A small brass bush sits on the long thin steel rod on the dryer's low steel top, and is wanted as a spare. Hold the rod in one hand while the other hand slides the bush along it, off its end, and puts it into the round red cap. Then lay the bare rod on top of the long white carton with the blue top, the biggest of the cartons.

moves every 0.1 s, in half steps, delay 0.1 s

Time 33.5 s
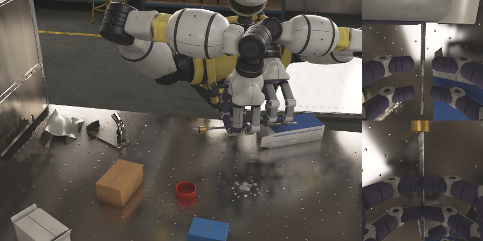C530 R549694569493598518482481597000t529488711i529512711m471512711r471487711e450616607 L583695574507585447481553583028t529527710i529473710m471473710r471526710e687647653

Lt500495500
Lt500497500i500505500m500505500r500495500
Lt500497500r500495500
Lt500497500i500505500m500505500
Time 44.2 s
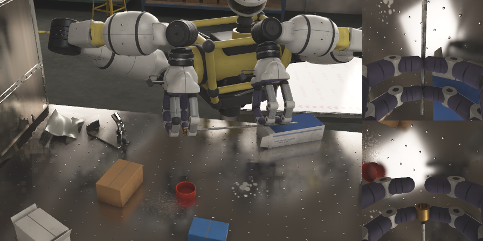C530 R499695557498596471479528594015t529476708i529516706m471523710r471477710e396636631 L583696575507585447482553583000t529512711i529488711m471488711r471513711e687647654

R486494438497472512500 L556494527516498502500
R496494437497470514500 L563496530520498500500
R506494440497468514500 L565492534522496500500e542492520
R509494445495466514500 L565492534524496500500e539470530
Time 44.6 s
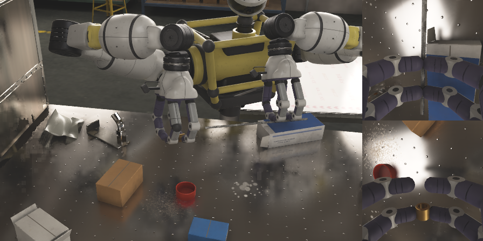C530 R496694543497595470455526585015t529476708i529516706m471523710r471477710e399636628 L596695582507591459480542589000t529512711i529488711m471488711r471513711e697647657

R509496447493466513500 L565490534524496502500e539472530
R511498447493468511500 L561490534524494502500e539474532
R513500447495468512500 L561492532524494504500e537472534
R511500449495468514500 L559492530524494504500e538484528
